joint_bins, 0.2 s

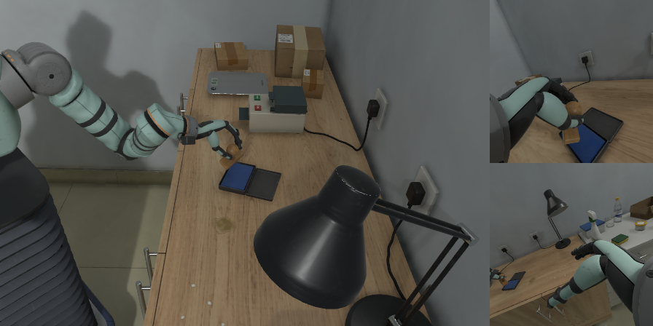R joints 65 60 -31 112 -103 59 -124, 495 -58 292, -24 86 -46, 97 22 -9, 81, tips 13 -10 103, 18 89 104, 3 90 105. L joints 12 29 16 131 19 -129 127, 413 505 120, 51 35 -79, 12 -93 -34, 22, tips 11 -20 104, 17 -53 105, 3 -56 105. Torso joints 235. Camera 962 -52 711, -53 57 -63, 71 70 4

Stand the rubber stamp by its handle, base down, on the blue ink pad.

128 128 128 128 128 128 128 255 128 128 128 128 128 128 128 128 128 134 119 130 122 115 122 148 24 127 131 129 128 126 129 128 128 128 128
